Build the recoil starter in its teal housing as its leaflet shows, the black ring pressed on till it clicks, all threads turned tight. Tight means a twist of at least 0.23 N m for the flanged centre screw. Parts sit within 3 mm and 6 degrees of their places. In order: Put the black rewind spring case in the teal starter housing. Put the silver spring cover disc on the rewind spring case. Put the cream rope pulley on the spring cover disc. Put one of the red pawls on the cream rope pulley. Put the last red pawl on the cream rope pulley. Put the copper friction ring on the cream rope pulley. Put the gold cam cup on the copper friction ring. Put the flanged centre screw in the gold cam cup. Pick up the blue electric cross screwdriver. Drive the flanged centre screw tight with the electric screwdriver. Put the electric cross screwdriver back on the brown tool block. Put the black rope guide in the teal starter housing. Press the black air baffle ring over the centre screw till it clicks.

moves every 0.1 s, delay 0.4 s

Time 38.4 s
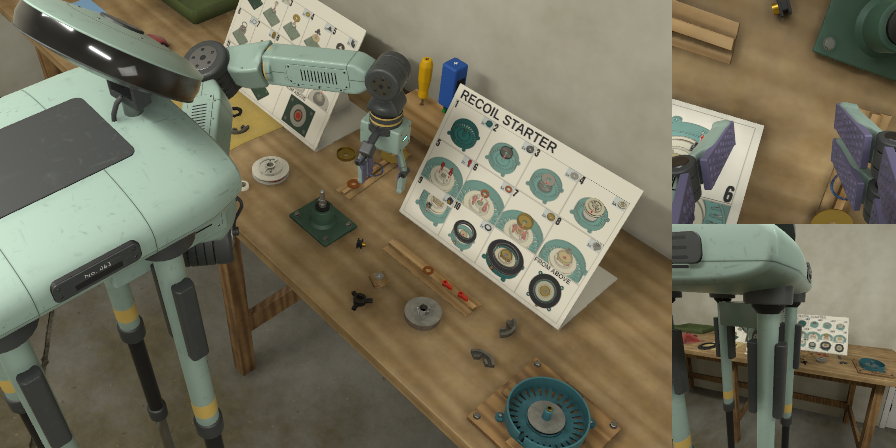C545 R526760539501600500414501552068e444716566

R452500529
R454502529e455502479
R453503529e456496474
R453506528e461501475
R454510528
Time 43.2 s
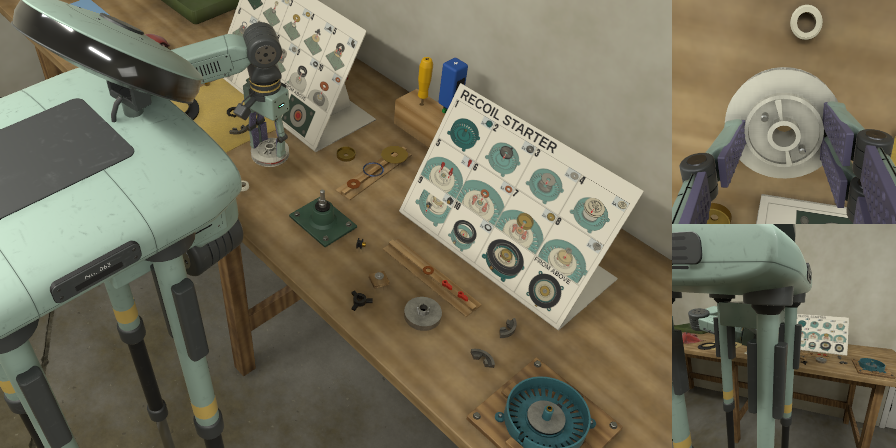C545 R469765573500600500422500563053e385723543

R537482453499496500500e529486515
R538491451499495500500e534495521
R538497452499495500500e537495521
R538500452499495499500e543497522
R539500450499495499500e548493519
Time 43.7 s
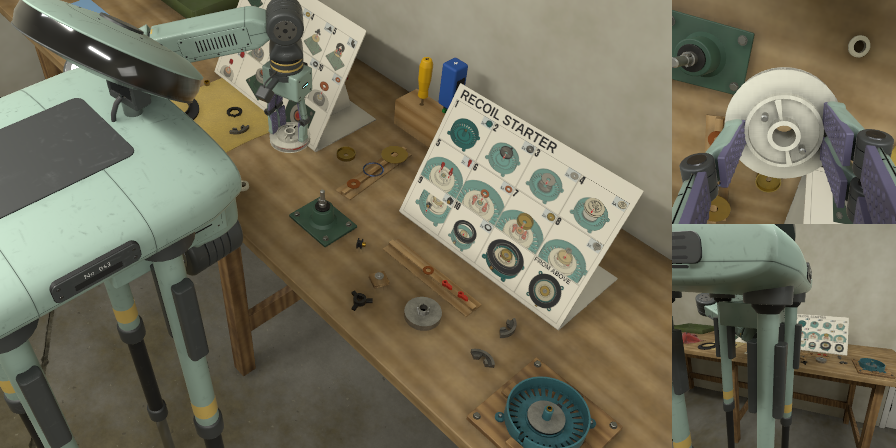C545 R483743555500600501417499556053e394705544

R538501452499496499500e553495517
R539501451499496500500e562500518
R539501451500495500500e566499513
R540501451500495499500e569500508
R539500451499496499500e571505504
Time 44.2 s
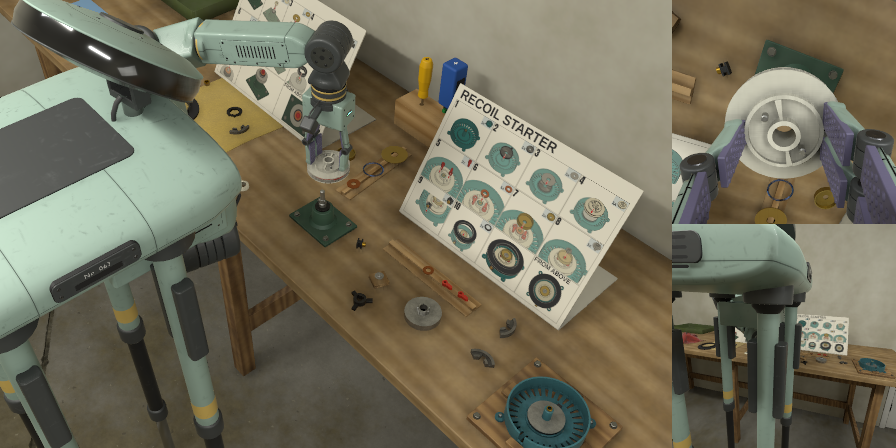C545 R503742530499600500413499549053e416700554

R539501451499496499500e571505497
R539501452499495499500e569503489
R539500450500495499500e571506484
R539501451500495499500e566504478
R540501451499496499500e561502472
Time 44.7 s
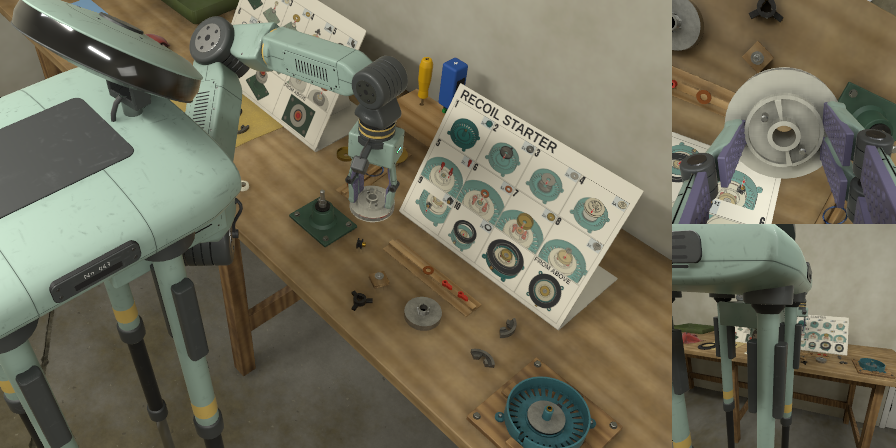C545 R525742501499600500409499541053e458699558

R540501451499496499500e559506468
R539501451500495499500e552503464
R539501451500495499500
R540500451500495499500
R539501452499496499500
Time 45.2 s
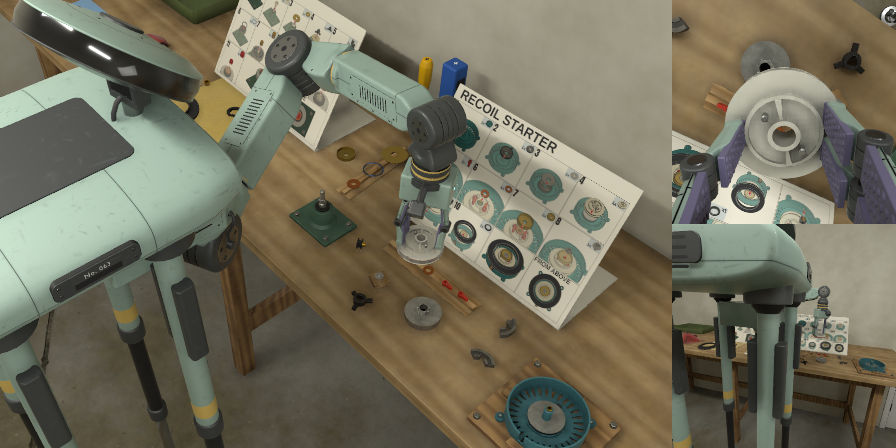C545 R544741477499600500406499534053e487700548

R540501451499495499500e541512452
R540502451500495498500e538515449
R539506452500496499500
R539509452500496499500
R539517453500495498500
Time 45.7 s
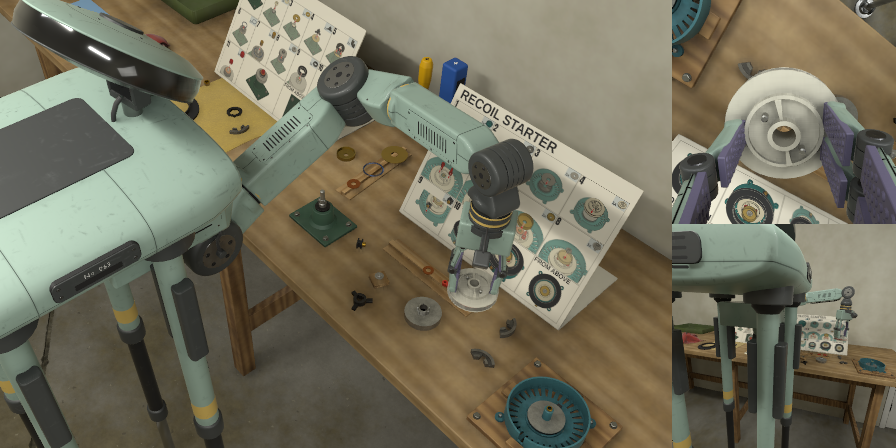C545 R564741451499600500403499525053e511699525

R536526456500495498500
R530537464500495499500
R523544473500496499500
R515543485500497498500
R507534494500497499500
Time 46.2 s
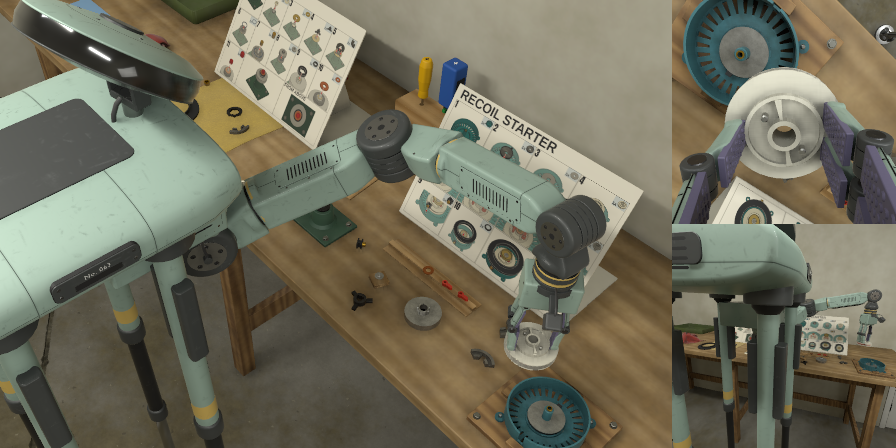C545 R584746426499600500401499517053e527705496

R502522500
R501512501
R501507501
R500504500
R500502500
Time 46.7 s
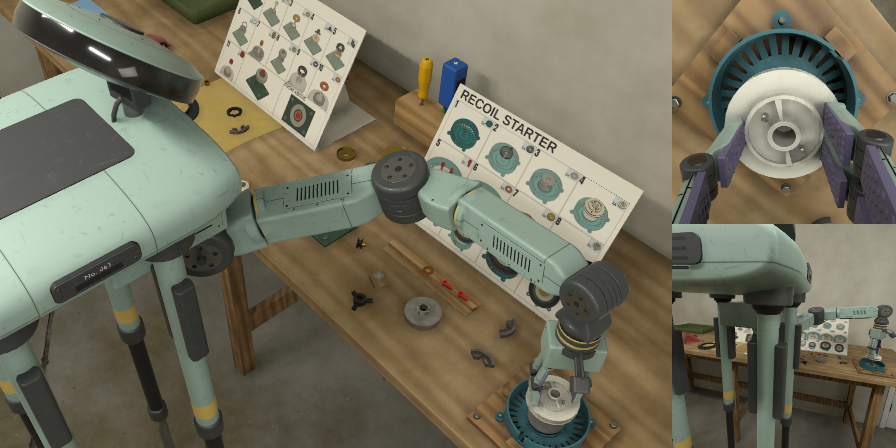C545 R592765415499600500400499510053e533716482

R500501500
hold
hold
hold
R500501500
